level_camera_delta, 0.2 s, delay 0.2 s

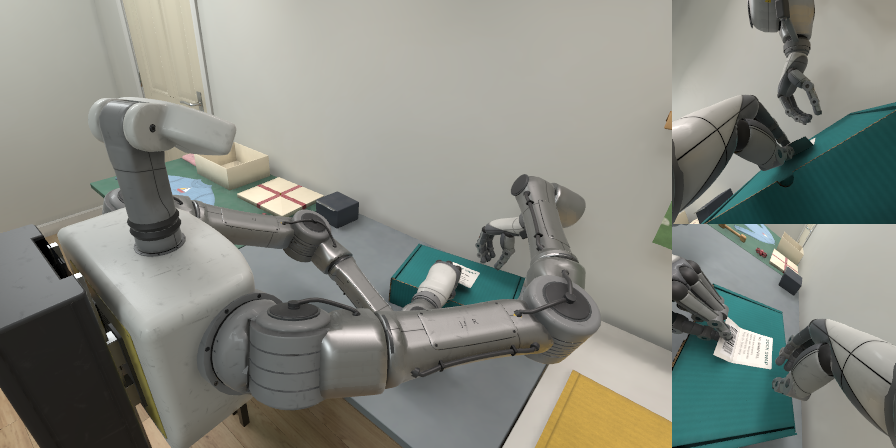R 408 587 809, 0 100 0, -53 0 85, 20, tips 16 33 134, 25 69 135, 6 68 135, -11 69 131. L 305 616 763, 45 57 69, -31 82 -47, 0, tips 18 -44 133, 18 -55 134, 7 -49 67, -11 -47 60. Base. Camera 724, 0 51 86, 100 -1 0

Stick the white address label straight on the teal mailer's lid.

R500500500500500500501t500500500i500500500m500500500r500500500 L500501500500500501501t501486495i502512495m500500500r500501501 B500500500
